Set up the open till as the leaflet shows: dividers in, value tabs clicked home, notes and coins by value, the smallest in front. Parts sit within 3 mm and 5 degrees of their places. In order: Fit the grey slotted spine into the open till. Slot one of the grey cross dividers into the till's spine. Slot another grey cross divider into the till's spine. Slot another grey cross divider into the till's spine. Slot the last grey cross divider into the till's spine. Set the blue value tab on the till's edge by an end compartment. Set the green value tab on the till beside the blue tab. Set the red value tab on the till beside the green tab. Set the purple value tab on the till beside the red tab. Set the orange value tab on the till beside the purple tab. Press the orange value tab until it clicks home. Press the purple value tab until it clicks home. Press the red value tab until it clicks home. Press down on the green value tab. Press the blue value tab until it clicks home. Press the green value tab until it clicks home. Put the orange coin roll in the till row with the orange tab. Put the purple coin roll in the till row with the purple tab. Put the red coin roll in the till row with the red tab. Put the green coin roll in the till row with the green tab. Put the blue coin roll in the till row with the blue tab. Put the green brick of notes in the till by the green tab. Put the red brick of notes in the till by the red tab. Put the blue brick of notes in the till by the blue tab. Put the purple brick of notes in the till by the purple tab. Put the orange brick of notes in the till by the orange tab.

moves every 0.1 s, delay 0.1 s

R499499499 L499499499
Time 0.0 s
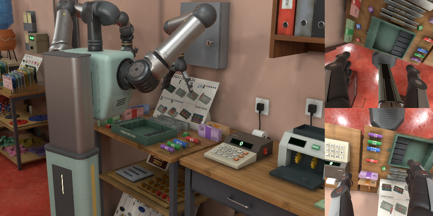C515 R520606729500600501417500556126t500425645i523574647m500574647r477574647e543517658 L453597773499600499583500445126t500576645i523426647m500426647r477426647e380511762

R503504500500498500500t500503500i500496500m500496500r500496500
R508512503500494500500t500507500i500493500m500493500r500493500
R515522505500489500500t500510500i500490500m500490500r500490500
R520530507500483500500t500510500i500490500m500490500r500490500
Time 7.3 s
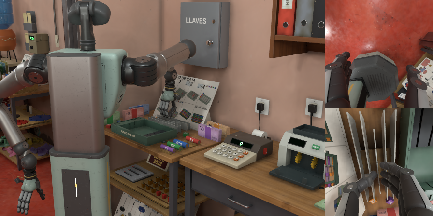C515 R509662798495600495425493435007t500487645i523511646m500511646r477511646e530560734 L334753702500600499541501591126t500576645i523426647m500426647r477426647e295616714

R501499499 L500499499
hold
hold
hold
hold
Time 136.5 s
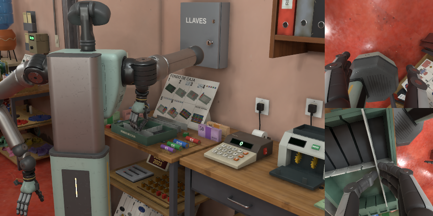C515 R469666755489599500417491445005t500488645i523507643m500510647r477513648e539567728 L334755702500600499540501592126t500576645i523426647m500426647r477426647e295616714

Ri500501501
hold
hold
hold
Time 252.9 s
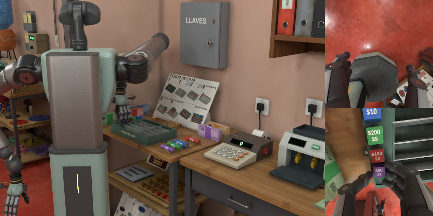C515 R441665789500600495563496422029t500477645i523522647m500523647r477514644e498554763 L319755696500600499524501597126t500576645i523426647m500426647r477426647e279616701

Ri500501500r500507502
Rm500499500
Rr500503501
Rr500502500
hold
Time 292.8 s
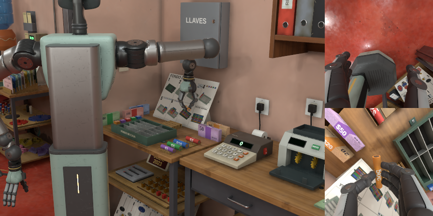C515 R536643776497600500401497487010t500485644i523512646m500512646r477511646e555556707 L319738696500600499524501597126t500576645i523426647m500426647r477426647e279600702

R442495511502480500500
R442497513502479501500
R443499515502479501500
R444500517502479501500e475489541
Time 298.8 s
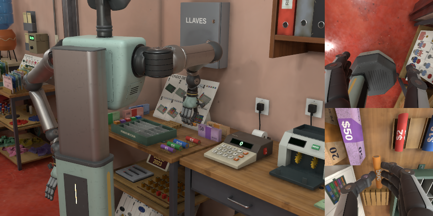C515 R538660759495600504428499430010t500484644i523512646m500512646r477511646e554559690 L371738710500600499568501573126t500576645i523426647m500426647r477426647e338600734

R497521507
R499512501
R500505499
hold
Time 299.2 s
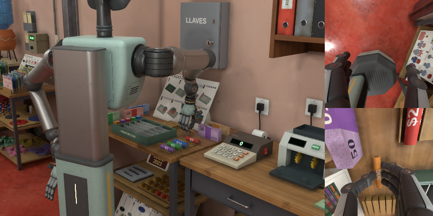C515 R536672764495600505425500434010t500484644i523512646m500512646r477511646e549567694 L371738710500600499568501573126t500576645i523426647m500426647r477426647e338600734

hold
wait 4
R500500498
R500502498
R500504498501501501500
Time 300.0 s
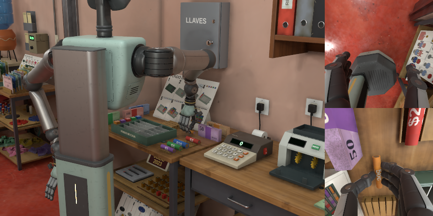C515 R536673764495600506425500434010t500484644i523512646m500512646r477511646e549567694 L371738710500600499568501573126t500576645i523426647m500426647r477426647e338600734

R500505498502501501500
R501505497
R500504498501500501500
R500504498
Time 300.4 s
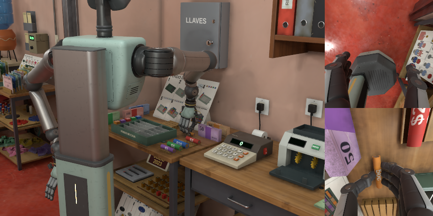C515 R536675764494600507424500435010t500484644i523512646m500512646r477511646e550569693 L371738710500600499568501573126t500576645i523426647m500426647r477426647e338600734

R500504499
R501503499
R500499498
hold
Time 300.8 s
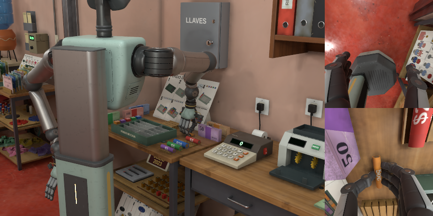C515 R536677764494600508424500435010t500484644i523512646m500512646r477511646e550570693 L370738710500600499568501573126t500576645i523426647m500426647r477426647e338600734

hold
hold
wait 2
Rt500517493i500491497m500488495r500491497
Rt500505498i500497499m500496499r500497499
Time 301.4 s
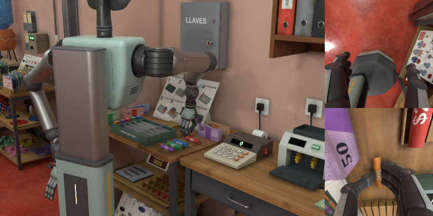C515 R536677764494600508424500435010t500484644i523512646m500512646r477511646e550570693 L371738710500600499568501573126t500576645i523426647m500426647r477426647e338600734

Rt500499500i500501500m500501500r500501500
hold
Ri500501500m500501500r500501500
Rt500500499i500501500m500501500r500501500
Rt500497500i500503500m500503500r500503500
Rt500494500i500507500m500508500r500509500
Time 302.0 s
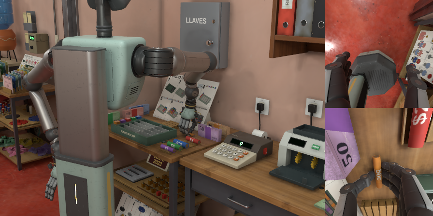C515 R536677764494600508424500435014t500482644i523514646m500514647r477513646e550570693 L371738710500600499568501573126t500576645i523426647m500426647r477426647e338600734

Rt500493501i500508500r500508500
Rt500496501i500507501
Ri500506501m500502500
Rt500501500
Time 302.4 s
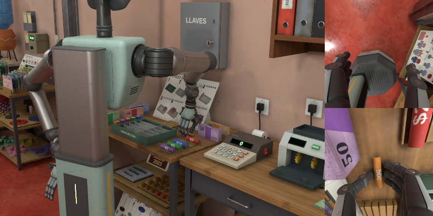C515 R536677764494600508424500435027t500476645i523520646m500521647r477521646e550570693 L371738710500600499568501573126t500576645i523426647m500426647r477426647e338600734

Rt500501500i500504501
hold
hold
R500494499
R500488499
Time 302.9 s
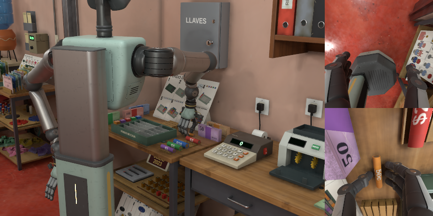C515 R536677764494600507424500435027t500477645i523523646m500522647r477522646e550570693 L371738710500600499568501573126t500576645i523426647m500426647r477426647e338600734

R501484499i500499500
R501484498i500498500
R501485498i500497500
R501485499
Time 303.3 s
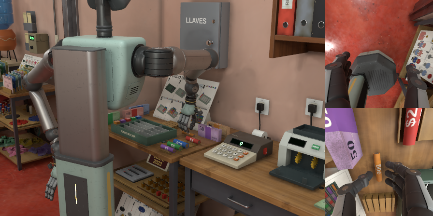C515 R536670764494600508424500435027t500477645i523523647m500522647r477522646e552566692 L371738710500600499568501573126t500576645i523426647m500426647r477426647e338600734

R500485499
R500486499
R500491498
hold
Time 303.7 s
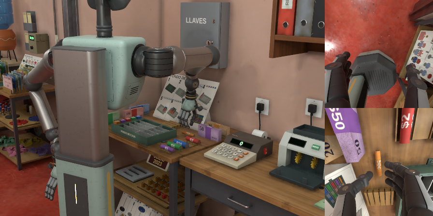C515 R536664764494600508424500435027t500477645i523521647m500522647r477522646e553563691 L371738710500600499568501573126t500576645i523426647m500426647r477426647e338600734

hold
hold
Rt500497501i500504501m500503500r500504502
Rt500485505i500519503m500515504r500519504
Rt500469505i500554498m500534504r500545501
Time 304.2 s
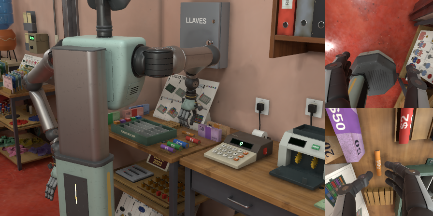C515 R536664764494600508424500435028t500477645i523522647m500522647r477522647e553562691 L371738710500600499568501573126t500576645i523426647m500426647r477426647e338600734

Rt500456501i500564490m500542501r500567487
Rt500460496i500554484m500538496r500554484
Ri500529486r500532486
Rt500486495i500513491r500514491
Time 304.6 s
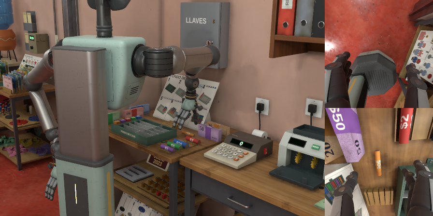C515 R536664764494600508424500435107t500438649i523584642m500564650r477584642e553562691 L371738710500600499568501573126t500576645i523426647m500426647r477426647e338600734

Ri500510492r500509493
Rr500508494
R500494499500504500500t500502499m500497499
R500484499500510500500t500506500m500493500
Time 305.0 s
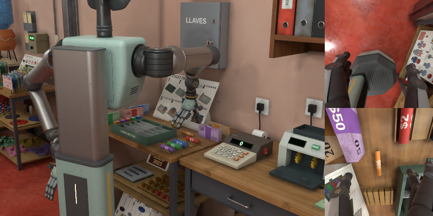C515 R536664764494600507424500435126t500426645i523601630m500574647r477601630e553562691 L371738710500600499568501573126t500576645i523426647m500426647r477426647e338600734

R500474499499520499500t500509500m500491500
R500465499498533499500t500510500m500490500
R500466499498538499500t500510500m500490500e497483502
R500474499498535499500t500501501m500496501e491477506
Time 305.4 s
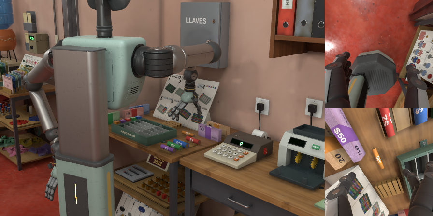C515 R536652764497600508405500469108t500436645i523602630m500562647r477603629e554558690 L371738710500600499568501573126t500576645i523426647m500426647r477426647e338600734

R500489500497532500500t500510502i500496503m500481502r500497502e488487509
R500506501498533500500t500497499i500501500m500499499r500499500e490505509
R500522500498537500500t500501499m500501499r500501499e491519510
R501531499498543501500t500501498m500507498e488522510
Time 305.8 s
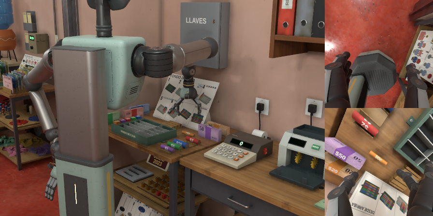C515 R536651765501600504402500520095t500440646i523601631m500552648r477598633e551554693 L371738710500600499568501573126t500576645i523426647m500426647r477426647e338600734

R500535499498542501500t500509501i500498501m500487500r500503498e486524510 Le499500500
R500536499498536501500t500501499i500501500m500501499r500503497
R500530499499525501500t500500499
R501519499500513500500t500498499
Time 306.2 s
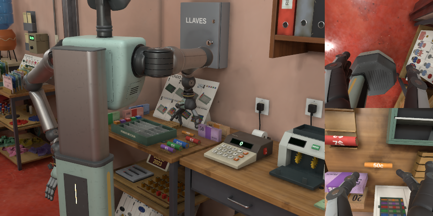C515 R536666765500600500429500570090t500443645i523602630m500551647r477601630e546565697 L371738710500600499568501573126t500576645i523426647m500426647r477426647e338600734

R500511498501505500500
hold
hold
hold
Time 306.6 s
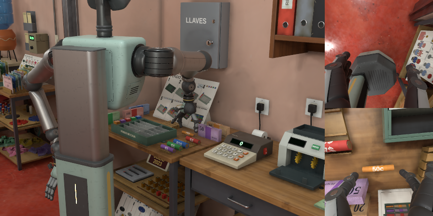C515 R536670765500600500435500576097t500441645i523603629m500556646r477602629e545569697 L371738710500600499568501573126t500576645i523426647m500426647r477426647e338600734

hold
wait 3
R501506498
R501513498
R501515498500501500500
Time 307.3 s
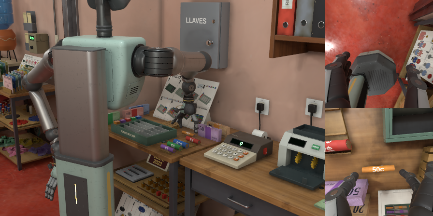C515 R536672764500600500434500576097t500442645i523603629m500557646r477603629e545570697 L371738710500600499568501573126t500576645i523426647m500426647r477426647e338600734

R501512499
R500507498500500500500
hold
hold
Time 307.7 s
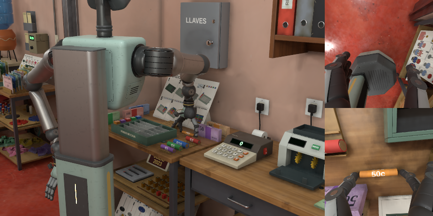C515 R536677764500600500435500576097t500442645i523603629m500557646r477603629e543573698 L371738710500600499568501573126t500576645i523426647m500426647r477426647e338600734

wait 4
R500499499t500507500m500496500
R500499500t500511500m500492500
Rt500513500m500489500
Rt500499500m500498500
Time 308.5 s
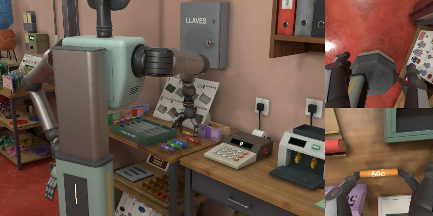C515 R536677765500600500435500576086t500448645i523603629m500552646r477603629e542573698 L371738710500600499568501573126t500576645i523426647m500426647r477426647e338600734

R501499498t500504501i500498502m500486501r500498502
Rt500517500i500494505m500468497r500495505
Rt500530497m500454491r500494505
R500498498t500531497i500494505r500494505
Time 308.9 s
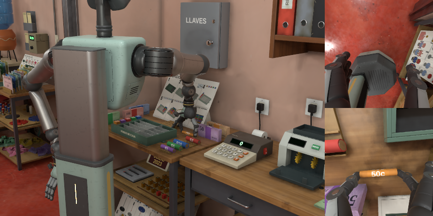C515 R536677765500600500435500576082t500448645i523599632m500548647r477600632e542573698 L371738710500600499568501573126t500576645i523426647m500426647r477426647e338600734

R500493498500498500500t500535494i500494505m500454488r500494505
R500485498500494500500i500494505r500494505
R496472496500483500500t500534495i500493505r500493505
R490462494500470501500t500533495
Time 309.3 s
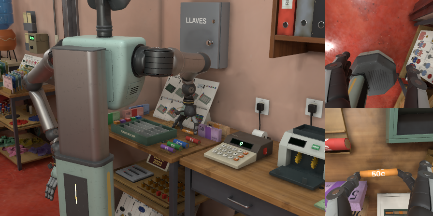C515 R536673764500600500429501571081t500449645i523593637m500548647r477593637e544571697 L371738710500600499568501573126t500576645i523426647m500426647r477426647e338600734

R482462490500459501500e508466497
R475469486500453500500t500532495i500497502m500453488r500497502
R473477485500450500500
R473484487499450501500
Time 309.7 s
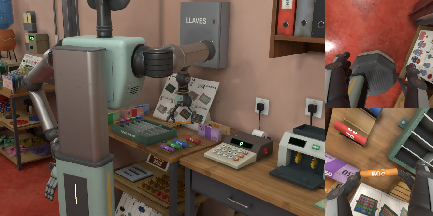C515 R527658760501600501401500514081t500449645i523588641m500548647r477588641e548558695 L371738710500600499568501573126t500576645i523426647m500426647r477426647e338600734

R472489486499449500500
R470492485500450500500e491481504
R467494484500450501500e490481504
R464496482500450501500e486483506
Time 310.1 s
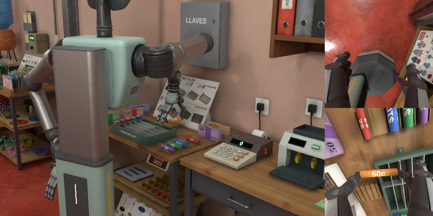C515 R514654755500600501419501441081t500449645i523587641m500548647r477587641e546549696 L371738710500600499568501573126t500576645i523426647m500426647r477426647e338600734

R462498481499450500500
R463499482500450500500
R464500483500449501500
R466501483499450501500
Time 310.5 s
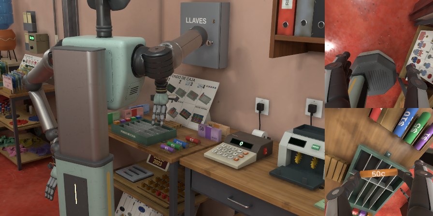C515 R497653748500600501484501401081t500449645i523587642m500548647r477587642e540542699 L370738710500600499568501573126t500576645i523426647m500426647r477426647e338600734

R468503484500452501500
R470504486500456501500e475491509
R471509485500467500500
R472513486500478500500
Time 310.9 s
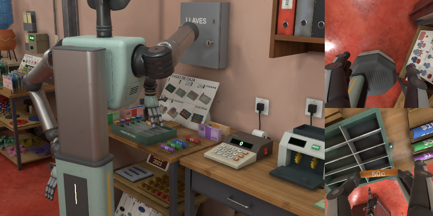C515 R483655741500600500551500414081t500449645i523587642m500548647r477587642e530537702 L371738710500600499568501573126t500576645i523426647m500426647r477426647e338600734

R481515489500487500500
R493512496501494500500
R499507498500498501500
hold
